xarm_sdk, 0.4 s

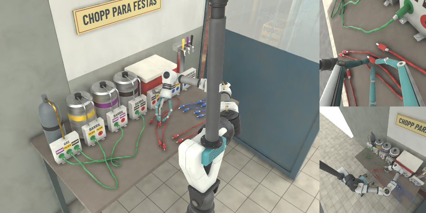R 563 -264 838, -26 52 -82, 36 -73 -57, 21, tips 0 -18 199, 14 8 199, -14 8 198. Base. Camera -387 685 1973, 56 -56 -61, -70 -71 1
arm.set_servo_cartesian([562.7, -264.5, 837.7, -144.9, 0.0, 26.4])
arm.set_gripper_position(104)
arm.move_thumb(0.0, -18.4, 198.8)
arm.move_index(14.2, 8.4, 198.5)
arm.move_middle(-14.4, 8.1, 198.1)
base.move(0.0, 0.0, 0.0)

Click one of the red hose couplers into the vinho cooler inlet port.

arm.set_servo_cartesian([561.8, -259.5, 813.4, -143.2, -0.2, 24.9])
arm.set_gripper_position(138)
arm.move_thumb(0.0, -20.3, 199.3)
arm.move_index(17.8, 10.2, 199.7)
arm.move_middle(-17.8, 10.8, 199.3)
